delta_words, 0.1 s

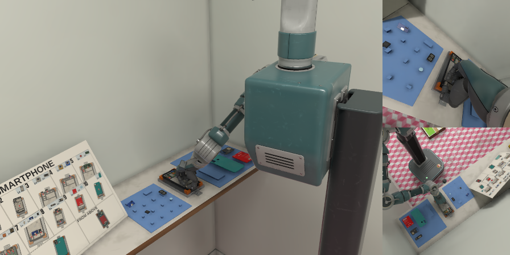R -54 756 1115, 1 100 0, -69 1 72, 7, tips 17 31 106, 18 62 108, 6 43 68, -10 40 60, -21 39 54. Base. Camera 1630, -2 41 91, 100 5 0

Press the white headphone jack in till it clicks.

R left 1 up 2 near 1 close 1t500500500i500500500m500501503r500500504l500500504 B500500500
